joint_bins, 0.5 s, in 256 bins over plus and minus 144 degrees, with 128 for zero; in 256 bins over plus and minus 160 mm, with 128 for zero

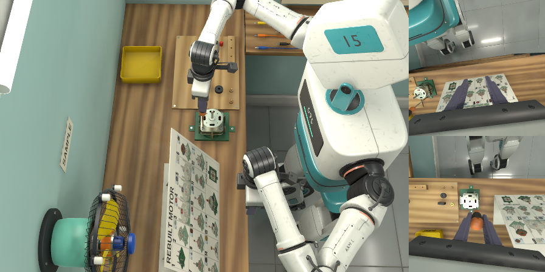R joints 100 46 -84 110 -79 100 -97, 417 -189 227, 0 0 -100, 30 95 0, 31. L joints 109 48 -79 121 -66 104 -111, 339 177 283, 0 0 -100, 16 99 0, 51. Torso joints 371. Base. Camera 526 628 1578, -6 -46 -89, -99 14 -1

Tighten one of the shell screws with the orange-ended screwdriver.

127 128 128 128 128 128 138 44 128 128 128 128 128 128 128 101 128 128 128 128
